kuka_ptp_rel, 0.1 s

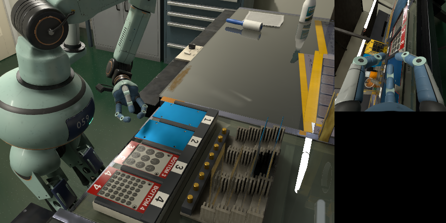R joints -63 67 134 -68 79 35, 223 44 860, 61 -78 -12, 6 19 -98, 25, tips 0 -21 147, 18 11 146, -18 10 146. Torso joints 284. Base. Camera 613 -677 1428, -29 77 -57, 93 36 1

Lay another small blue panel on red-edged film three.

PTP_REL {A1 3.92, A2 -4.75, A3 -0.80, A4 -0.11, A5 0.78, A6 0.73}
GRIP(25.3)
